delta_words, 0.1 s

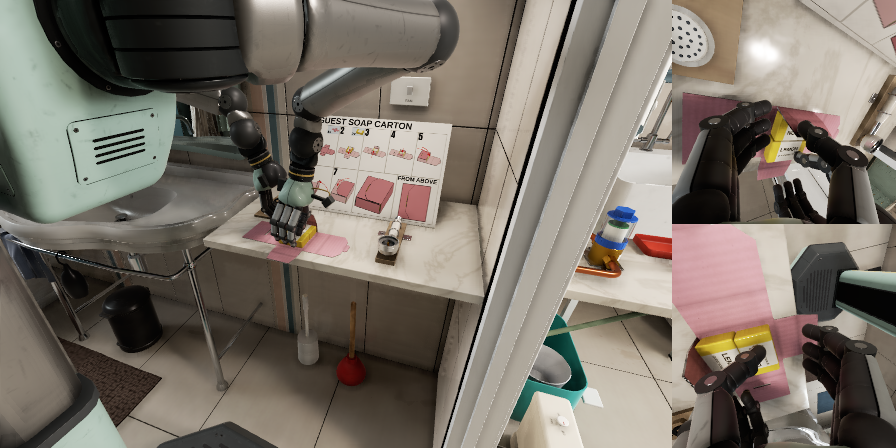R -109 419 701, -18 98 -11, -43 -17 -89, 42, tips 0 -30 145, 23 29 146, 0 29 146, -23 29 146. L -131 410 811, 41 91 -5, 91 -41 -11, 30, tips 0 25 145, 23 -23 147, 0 -23 147, -23 -23 147. Base. Camera 1326, 0 49 87, 100 0 0

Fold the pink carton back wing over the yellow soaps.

R down 3 near 1 tipaway 0 open 2t500498501i500500500m500500500r500500500 L left 5 down 8 near 14 tipnear 1 tipright 2 close 1t500499500i500501500m500500500r500500500 B500500500
